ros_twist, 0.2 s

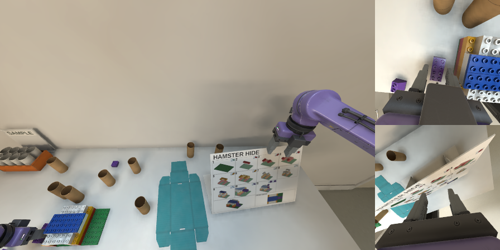R 421 -357 308, 0 0 -100, -26 -97 0, 51. L 244 599 34, 21 -1 -98, -6 -100 0, 45. Base. Camera 133 -2 717, 74 -2 -68, -3 -100 0

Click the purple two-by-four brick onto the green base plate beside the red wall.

right_twist: {linear: {x: 0.000, y: 0.000, z: 0.000}, angular: {x: 0.00, y: 0.00, z: 0.00}}
right_gripper: {position: 0.052}
left_twist: {linear: {x: -0.001, y: 0.001, z: -0.032}, angular: {x: 0.00, y: 0.00, z: 0.00}}
left_gripper: {position: 0.045}
cmd_vel: {linear: {x: 0.000, y: 0.000}, angular: {z: 0.00}}
